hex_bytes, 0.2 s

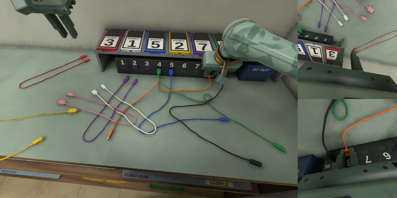R 239 368 420, 3 92 40, -100 0 9, 15. L -236 196 405, 2 97 26, -99 0 10, 21. Base. Head 6 52. Camera 1230, 0 78 62, 100 0 0

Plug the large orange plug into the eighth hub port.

8317FB7E1803860801FFF800800800800800800CF8803800803800800
